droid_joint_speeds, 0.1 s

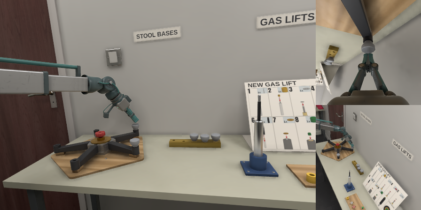R joints 60 83 136 136 -15 -50 27, 439 -754 110, 10 -56 -82, 99 17 0, 0. Torso joints 662. Base. Camera -498 -563 343, 93 -32 -17, -33 -94 -7

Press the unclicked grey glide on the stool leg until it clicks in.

[0.00, -0.05, 0.003, 0.003, -0.01, 0.05, 0.02, 1.00, 0.000, 0.000, 0.000, 0.00]
